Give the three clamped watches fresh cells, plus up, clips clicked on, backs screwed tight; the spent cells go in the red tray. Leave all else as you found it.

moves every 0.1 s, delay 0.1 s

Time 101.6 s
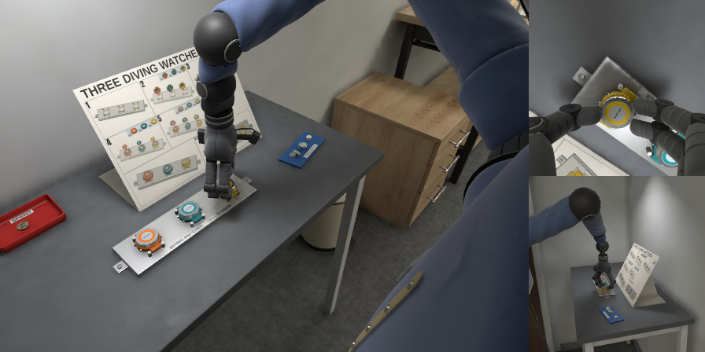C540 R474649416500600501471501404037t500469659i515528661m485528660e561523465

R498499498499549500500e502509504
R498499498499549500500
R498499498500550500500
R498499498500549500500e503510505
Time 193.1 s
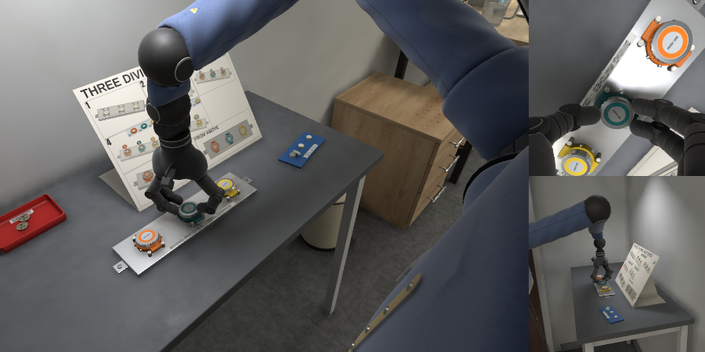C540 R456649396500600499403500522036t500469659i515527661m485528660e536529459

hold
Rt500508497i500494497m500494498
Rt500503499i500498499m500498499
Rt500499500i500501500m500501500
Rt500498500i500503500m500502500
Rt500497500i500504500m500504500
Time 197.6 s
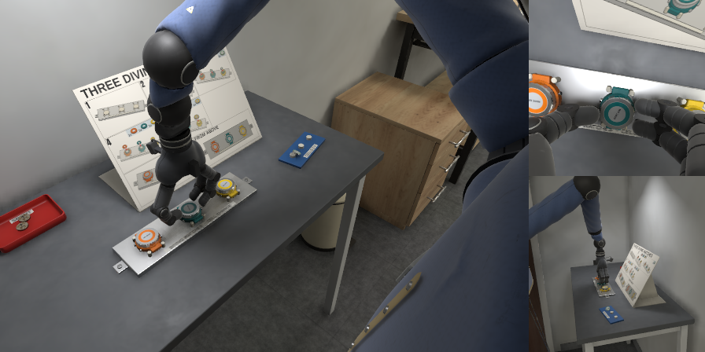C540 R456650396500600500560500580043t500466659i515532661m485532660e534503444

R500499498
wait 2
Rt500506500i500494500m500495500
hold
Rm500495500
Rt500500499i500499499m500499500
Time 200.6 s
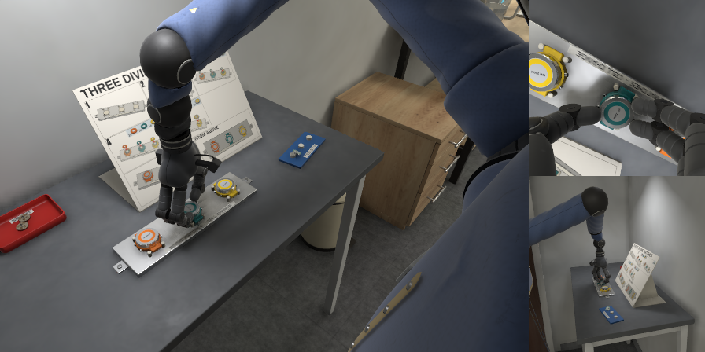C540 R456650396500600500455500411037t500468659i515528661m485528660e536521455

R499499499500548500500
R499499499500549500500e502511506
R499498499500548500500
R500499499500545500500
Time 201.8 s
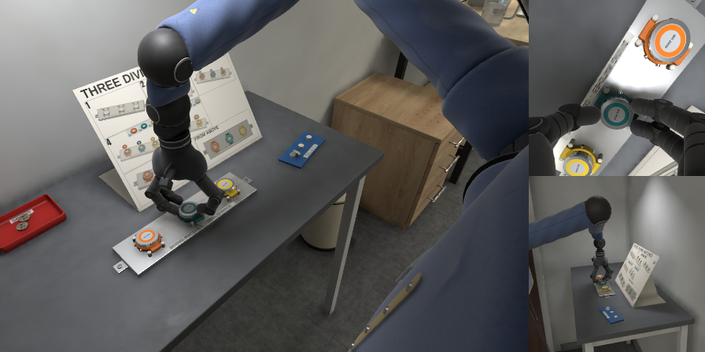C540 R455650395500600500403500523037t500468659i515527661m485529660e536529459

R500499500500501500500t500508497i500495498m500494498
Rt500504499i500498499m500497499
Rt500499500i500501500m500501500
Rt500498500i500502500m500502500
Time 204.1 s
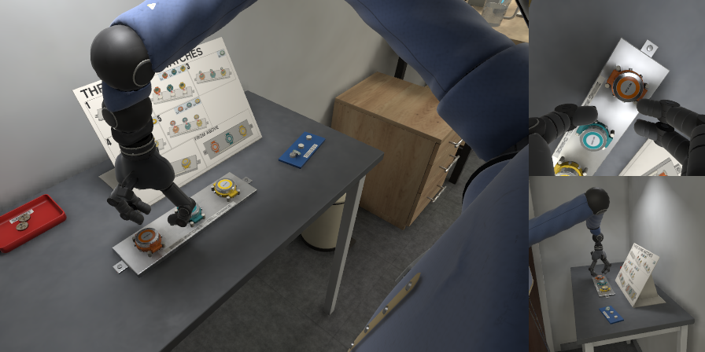C540 R440644379501600500403501526047t500464659i515534660m485534660e517520444

R492506490
R497504495
hold
hold
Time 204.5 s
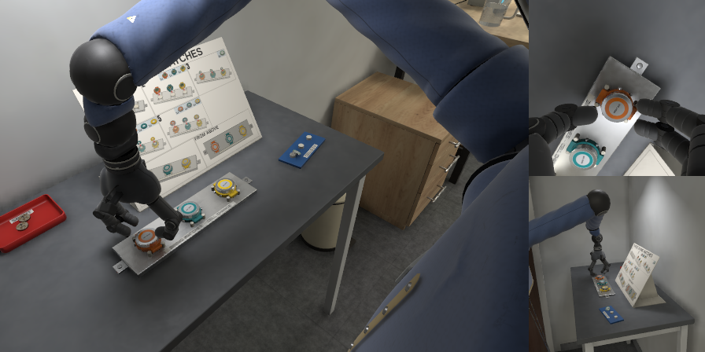C540 R437646376500600500403500526047t500464659i515534660m485534660e514522442

hold
R500503499500502500500
R500507499500504500500
R500507499
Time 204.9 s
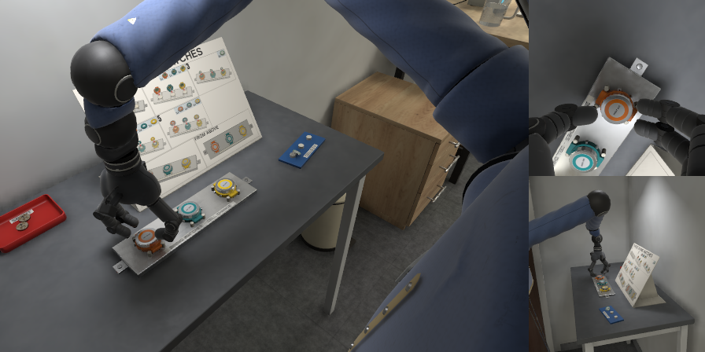C540 R437648375500600500404501529047t500464659i515534660m485534660e513523443

R500505499
hold
hold
hold
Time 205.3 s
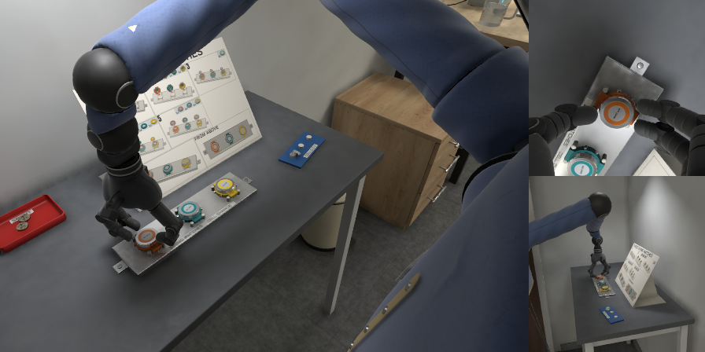C540 R437649376500600500404500529047t500464659i515534660m485534660e513524443

Rt500505500i500495500m500496500
hold
Ri500495500m500495500
Rt500506500i500495500m500495500
Rt500500499i500495500m500495500
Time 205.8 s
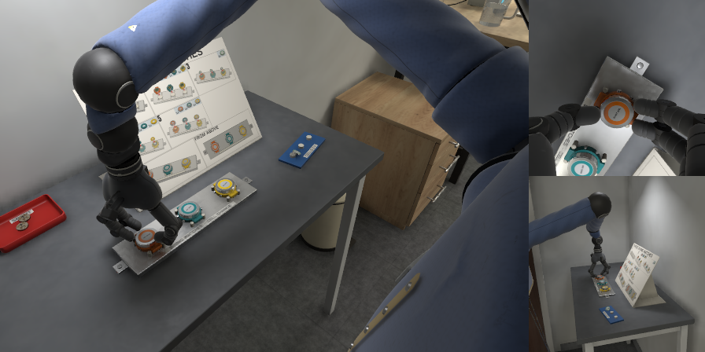C540 R437649376500600500404500529039t500468659i515529660m485530660e513524443

Rt500500499i500495500m500495500
Rt500502498i500499499m500498499
Rt500506497i500497498m500497498
Rt500510496i500495497m500494497
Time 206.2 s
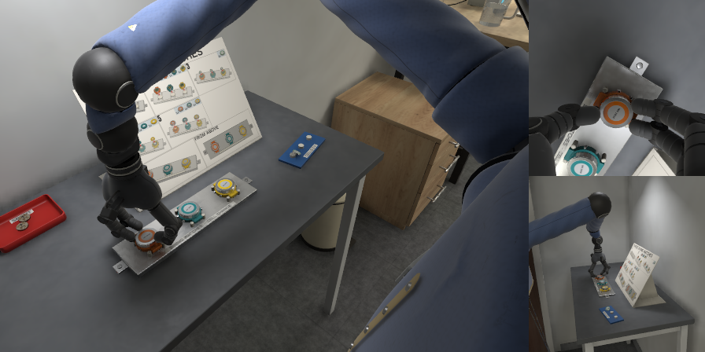C540 R437649376500600500404500529037t500468659i515528660m485528660e513524443

Rt500511496i500493497m500493497
R500499499500494500500t500511496i500492497m500492497
R500499499500482500500e500495497
R500499499500469500500
R500499499501458500500
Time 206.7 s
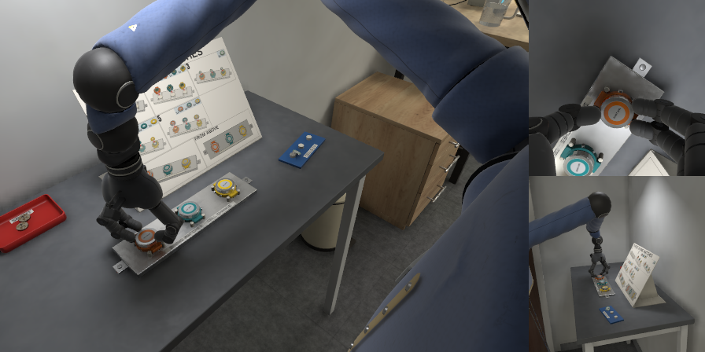C540 R437649376500600499401500512037t500468659i515528660m485528660e513522442

R500499499501453500500e499489494
R500499499500452500500e499486492
R500499499500451500500
R500499499500450500500e500488493
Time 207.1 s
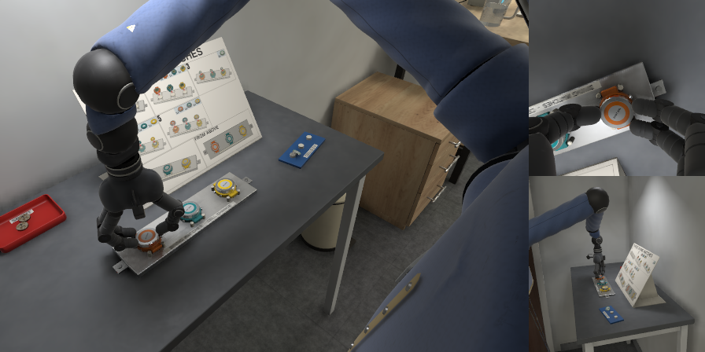C540 R437649376501600500421500439037t500469659i515528660m485528660e513516439

R500499499500450500500
R499499498500449501500e500487491
R499499498500449501500
R499499498500449500500e499486490
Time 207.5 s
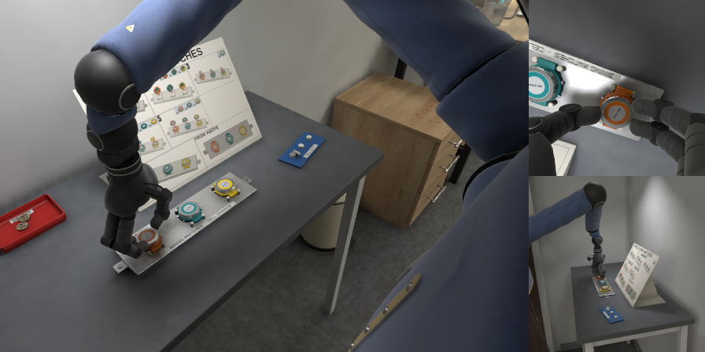C540 R437649376500600500475500403037t500469659i515528660m485528661e513510435

R499500498500449500500
R499500498500449500500e498487489
R499500498500449500500
R499500498500450501500e499487489
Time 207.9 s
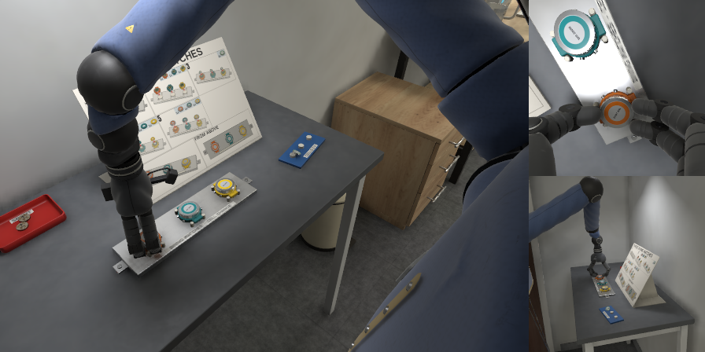C540 R437649376500600500548500412037t500469659i515528660m485528661e512504430

R500500498500449501500
R500500498501450500500
R499500498501450500500e497488486
R499500498500450500500
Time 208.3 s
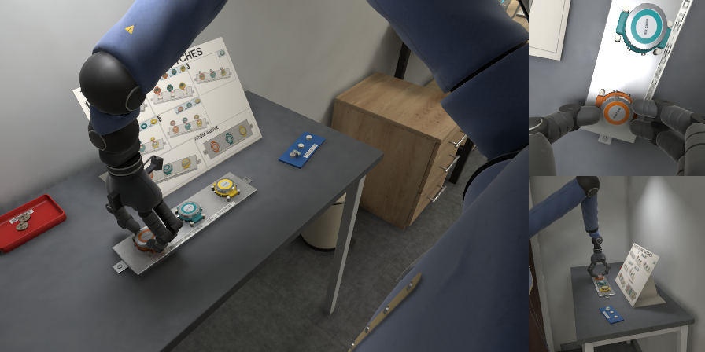C540 R437649376500600500595500469037t500469659i515528660m485528660e512497424

R500500498500450500500e498487486
R500500498500449500500
R500500497500449500500e497487484
R500500498500454500500
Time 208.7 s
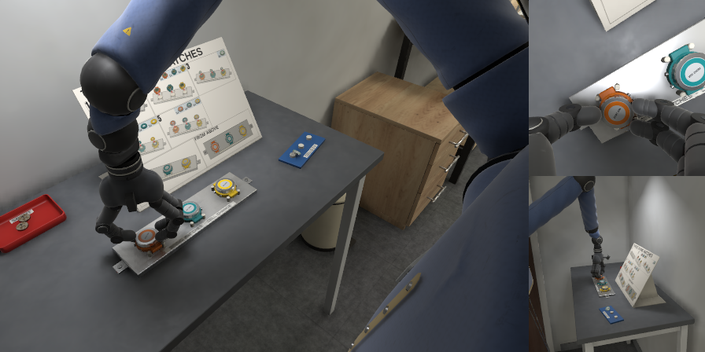C540 R437649376500600500591500542037t500469659i515528660m485528661e511491417

R500500498500466501500e500503502
R500500498500479501500e501511513
hold
R500500498500498500500
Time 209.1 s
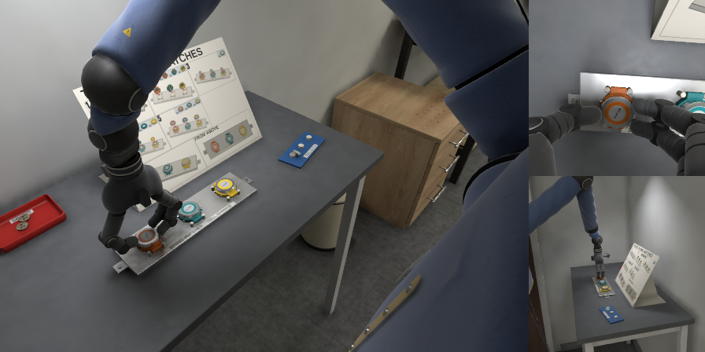C540 R437649376500600500564501577037t500469659i515528660m485528661e511492418

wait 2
Rt500506498i500494498m500494498
Rt500501500i500499500m500499500
Rt500499500i500501500m500501500
Rt500497500i500503500m500503500
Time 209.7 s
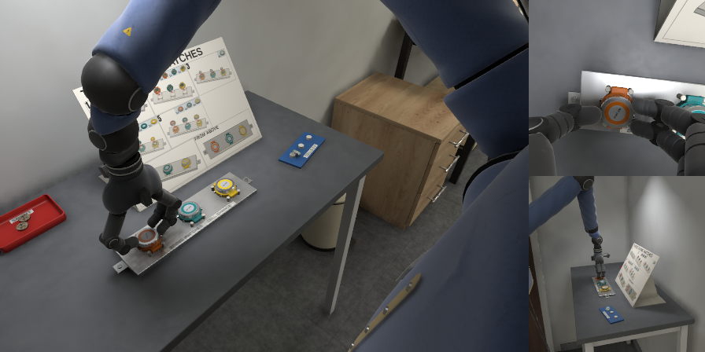C540 R437649376500600500564500577037t500469659i515528660m485528661e511492418

Ri500503500m500503500
Ri500503500m500503500
hold
hold
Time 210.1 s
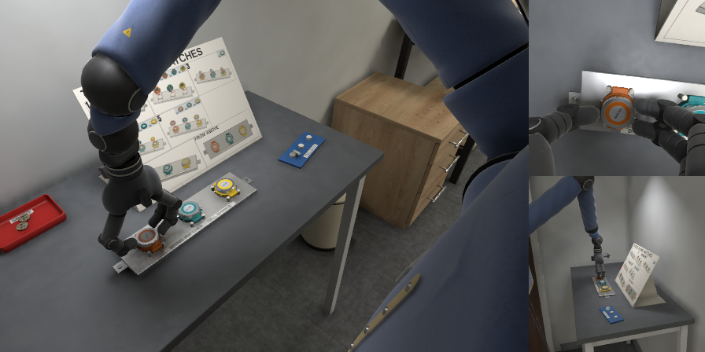C540 R437649376500600500564501577043t500466659i515532660m485532661e511492418

R500499499500505500500t500501500
R500499499500516500500t500501499
R500499499500528500500m500500499
R500499498500540500500
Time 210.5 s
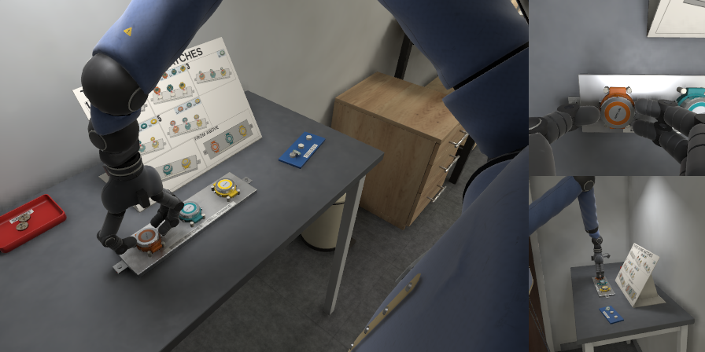C540 R437649376500600500580501560042t500467659i515532660m485532661e512494421

R500499498500548500500e499516513
R500499499500551500500
R500499499500550499500
R500499498500550499500e499516512
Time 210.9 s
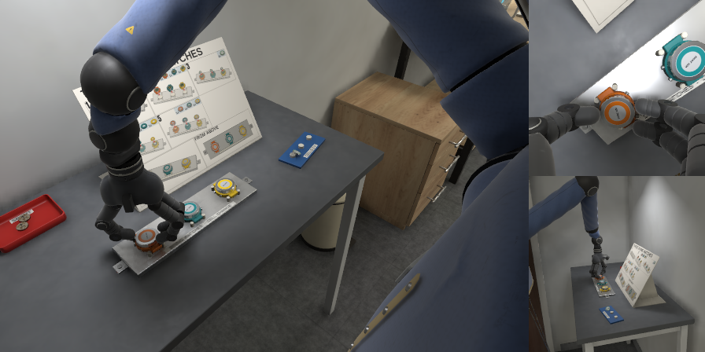C540 R437649376500600500600500492042t500467658i515532660m485532660e513501428

R500500498500551500500
R500499499501551500500e499515511
R500499499500550500500
R500499499500550500500e499515510
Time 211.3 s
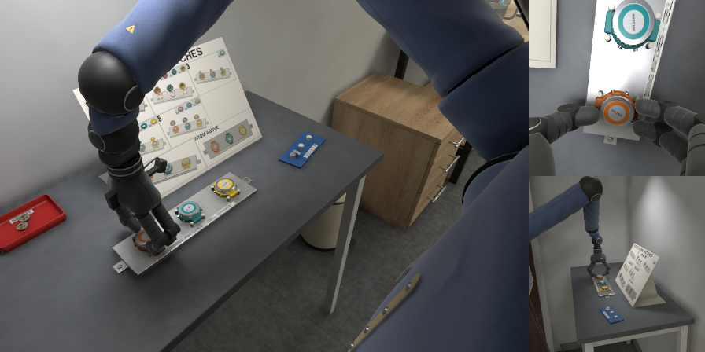C540 R437649376499600500567500426042t500467658i515532660m485532660e513507433

R500499498500550499500
R500499498500551499500e498516509
R500499498500550500500
R501500499500551500500e500516510
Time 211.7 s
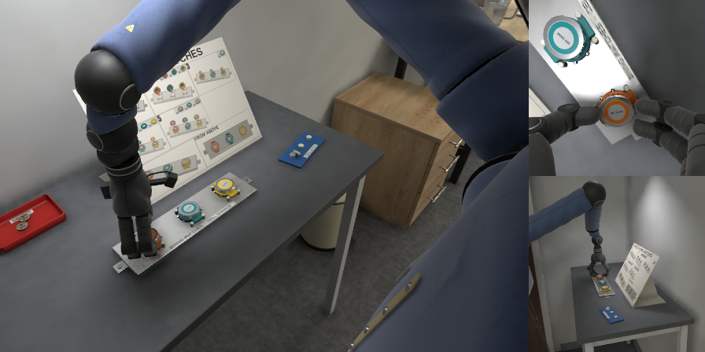C540 R437649375500600500499500400042t500467658i515532660m485532660e513513437

R501499499500551500500
R500499499500550500500
R500499498500549500500e499515508
R500499499500549499500
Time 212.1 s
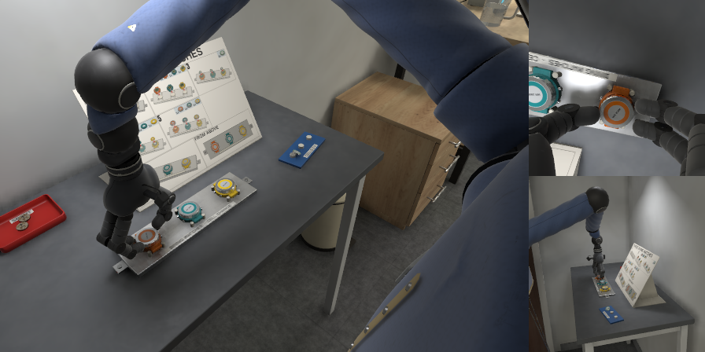C540 R437649376500600500431500427042t500467658i515532660m485532660e513519440

R500499498500548500500e499514506
R500500499500549500500
R500499498500548500500e500514507
R500499499500546500500
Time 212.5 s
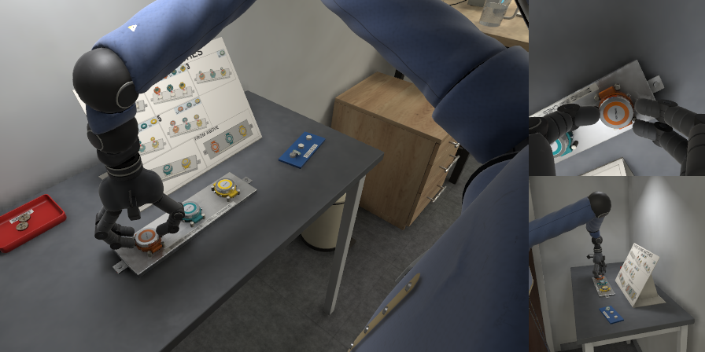C540 R437650376500600500400500490042t500467658i515532660m485532660e513525443

R500499499500536500500
R501500499500524500500
R500499498500512500500
Re500498499
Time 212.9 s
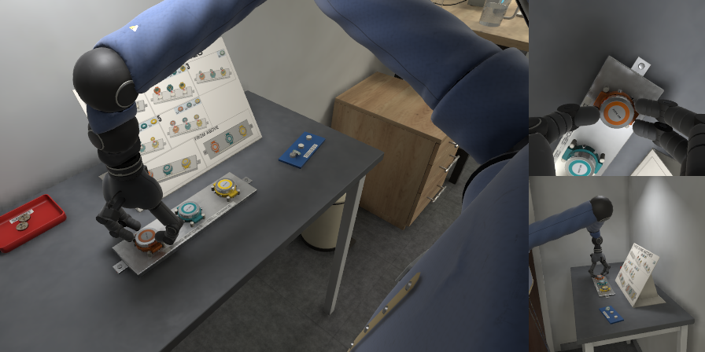C540 R437650376500600499404500529042t500467658i515532660m485532660e513529445

hold
R500498499
hold
hold
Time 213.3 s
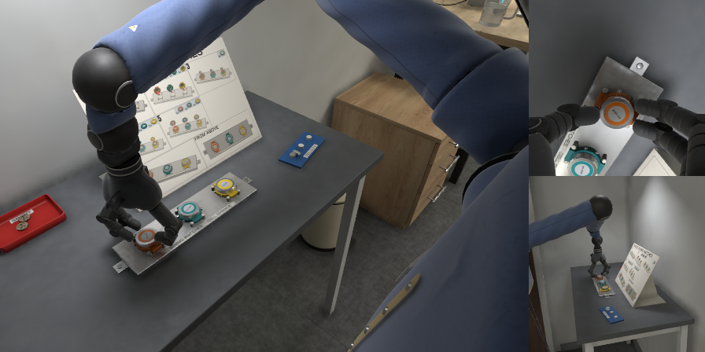C540 R437649376500600500404500529042t500467658i515532660m485532660e513527444

Rt500505500i500495499m500495500
hold
Rt500502500i500495500
Rt500499500i500495500m500495500
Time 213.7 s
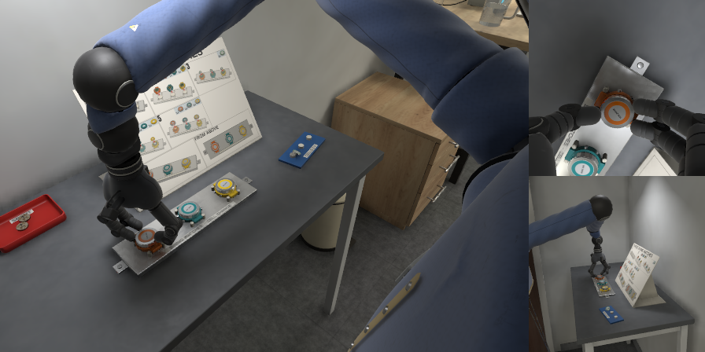C540 R437649376500600499404500529037t500469659i515529660m485528660e513527444

Rt500502499i500499500m500499500
Rt500506497i500497498m500497498
Rt500510496i500495497m500495497
Rt500510496i500494497m500494497
R500499498500494500500t500511496i500492497m500492497
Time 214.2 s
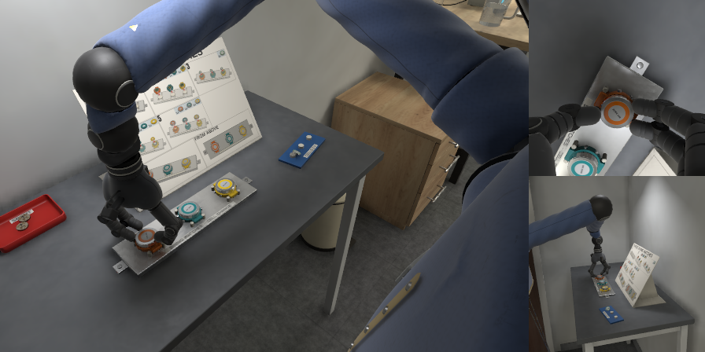C540 R437649376500600499404500529037t500468659i515528660m485528660e513527444

R500499498500482500500
R500499498501469500500
R500499498501458500500e499491495
R500499498500452500500
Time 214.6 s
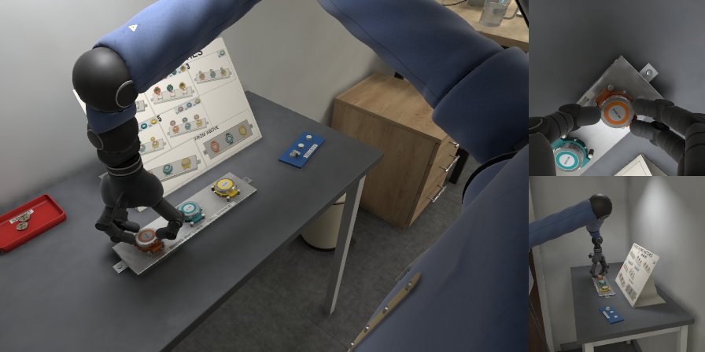C540 R437649376500600500401500488037t500469659i515528660m485528660e513525443

R500499498500450500500e500488494
R500500498500449500500
R500500498501450500500e499487493
R500500498500450501500
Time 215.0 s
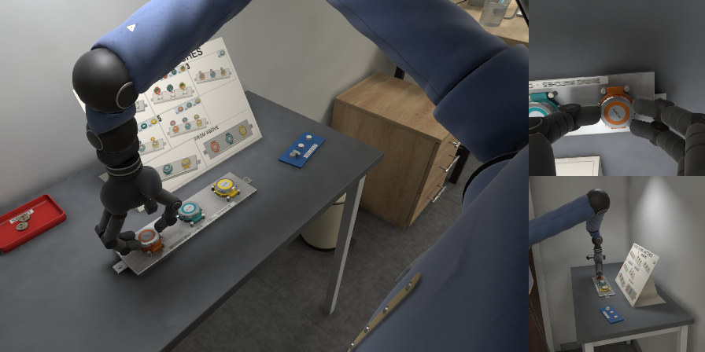C540 R437649376501600500436501423037t500469659i515528660m485528660e512519440

R500500498500450500500e501487493
R500500498500450500500
R500500498500450500500e500487492
R500500498500450500500
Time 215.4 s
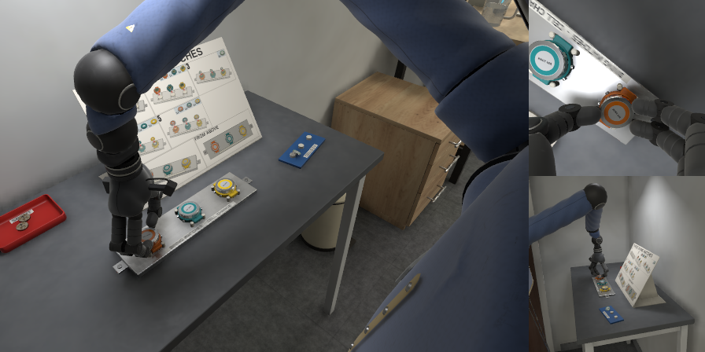C540 R437649376500600500504500400037t500468659i515528660m485528660e513513436

R500500498500450500500e499487491
R500500498500450500500
R500500498500450501500e500488491
R500500498500450501500
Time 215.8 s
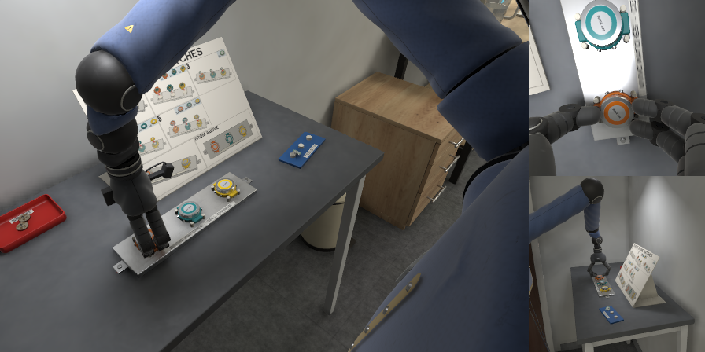C540 R437649376500600500571500429037t500468659i515528660m485528660e513506432

R500500498500450500500e498488489
R500500498500451500500
R500500498500450500500e498487488
R500500498500450500500
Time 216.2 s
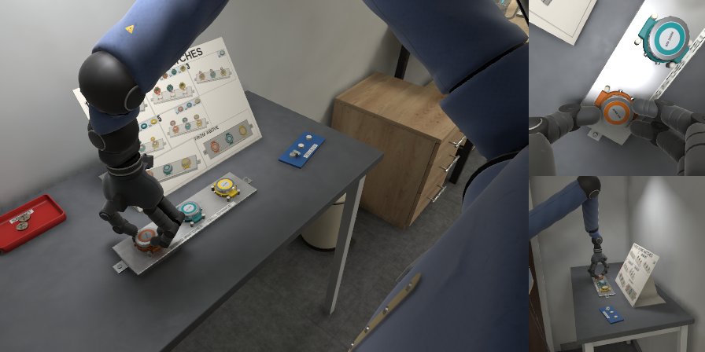C540 R437649376500600500600500495037t500468659i515528660m485528660e512500427

R500500498501449500500
R500500498501450500500e497488486
R500500498500456500500
R500500498500469500500
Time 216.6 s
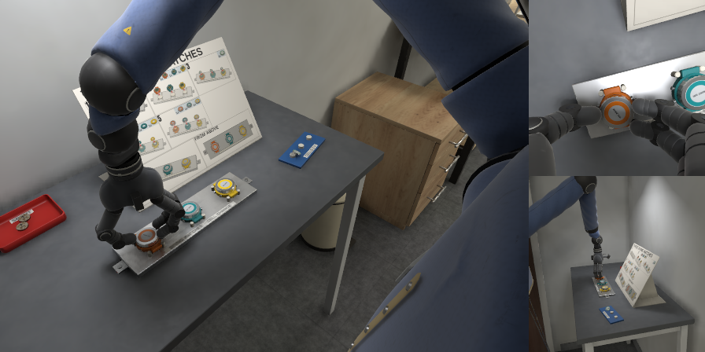C540 R437649376500600500579500562037t500469659i515528660m485528660e512494421

R500500498500482500500e498497495
hold
hold
hold
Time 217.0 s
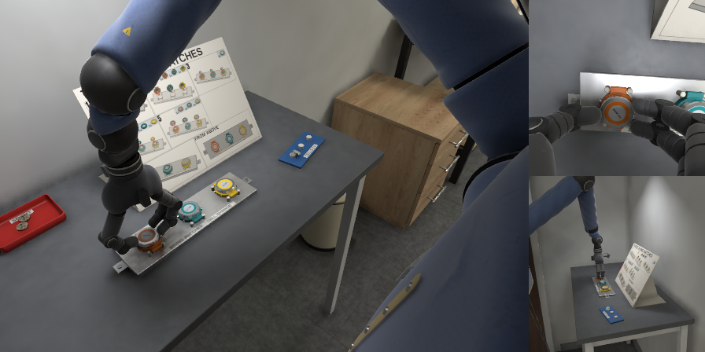C540 R437649376500600500568500574037t500469659i515528660m485528660e511493419

Rt500505498i500496498m500496498
Rt500500499i500499500m500499500
Rt500498500i500502500m500502500
Rt500497500i500503500m500503500
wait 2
R500499499500507501500
R500499499500518500500t500501500
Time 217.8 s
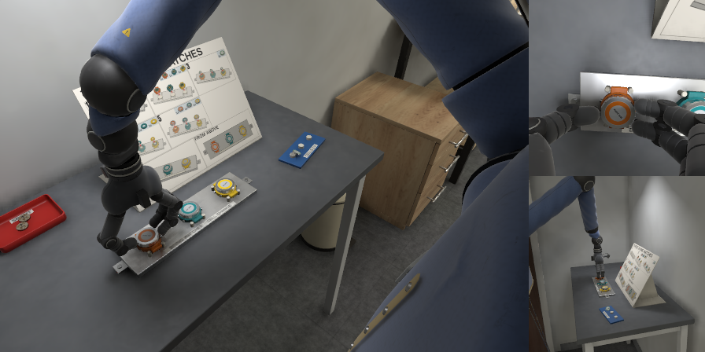C540 R437649375500600500569500573042t500466659i515531660m485531660e512493420

R500499499500531500500e500510510
R500499499500542500500
R500499499500548500500e500515514
R500499499500550500500
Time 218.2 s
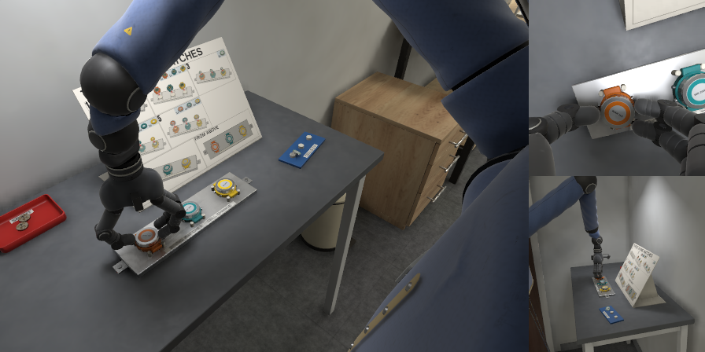C540 R437649375500600500595500530042t500467659i515531660m485531660e512498425

R500499498500550500500
R500499498500550500500e499516512
R500499499500550500500
R500499499500550499500
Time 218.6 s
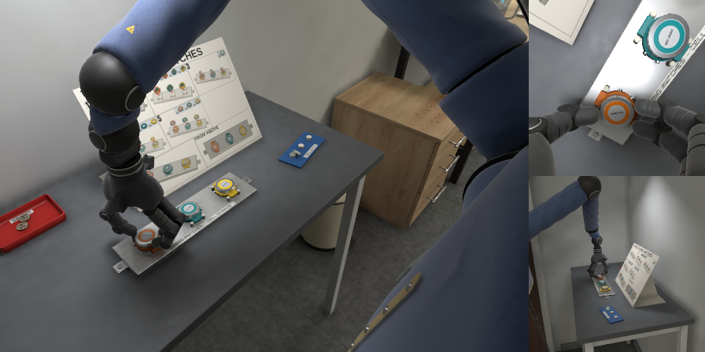C540 R437649376499600500591501458042t500467659i515531660m485531660e513504431

R500500499500550499500e498516509
R500499499500550500500
R500499498500549500500
R500499498500549500500e499516509
